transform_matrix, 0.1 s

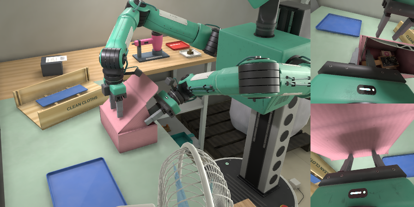R 659 -147 129, 0 0 -100, 10 99 0, 59. L 586 -50 113, 88 -12 -46, -13 -99 1, 22. Base. Camera 1077 761 733, -47 -72 -50, -84 55 -1
right matrix: -0.995 0.100 0.003 0.659 0.100 0.995 -0.002 -0.147 -0.003 -0.002 -1.000 0.129; gripper: 0.059
left matrix: 0.459 -0.135 0.878 0.586 -0.058 -0.991 -0.122 -0.050 0.887 0.005 -0.462 0.113; gripper: 0.022
base: 0.000 0.000 0.000

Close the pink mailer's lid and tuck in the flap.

right matrix: -0.995 0.101 0.002 0.658 0.101 0.995 -0.003 -0.147 -0.003 -0.003 -1.000 0.128
left matrix: 0.460 -0.135 0.878 0.579 -0.056 -0.991 -0.122 -0.049 0.886 0.007 -0.463 0.119; gripper: 0.028
